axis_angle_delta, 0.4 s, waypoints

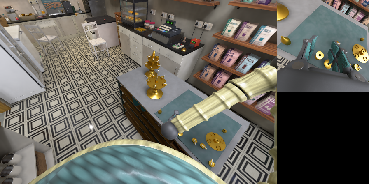R 545 -92 979, 73 -25 -63, -30 -95 3, 47. Base. Camera 123 30 1642, 62 26 -74, 39 -92 0

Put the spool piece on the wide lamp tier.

position: -0.3 -0.5 -5.3; rotation: 0.32 -0.58 -0.75 2.7
base: 0.0 0.0 0.0
